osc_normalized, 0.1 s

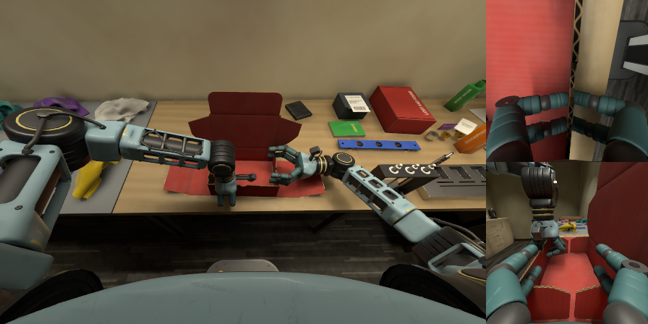R 432 -104 104, 4 100 -1, 100 -4 1, 83, tips 19 -50 131, 19 49 131, -19 50 131, -19 -49 131. L 373 47 17, 3 0 -100, -100 0 -3, 0, tips 19 11 105, 19 -4 101, -19 -5 102, -19 9 103. Base. Head -1 56. Camera 119 -1 587, 56 -1 -83, -1 -100 0

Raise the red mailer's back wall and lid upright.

[0.002, 0.000, -0.001, 0.000, 0.000, 0.000, -0.48, 0.000, 0.000, 0.000, 0.000, 0.000, 0.000, 0.000, 0.000, 0.000, 0.000, 0.000, 0.000, 0.004, -0.006, 0.081, 0.000, 0.000, 0.000, 0.87, 0.000, 0.017, 0.001, 0.000, -0.015, 0.000, 0.000, -0.015, 0.000, 0.000, 0.017, 0.000, 0.000, 0.000, 0.000, 0.000, 0.000]
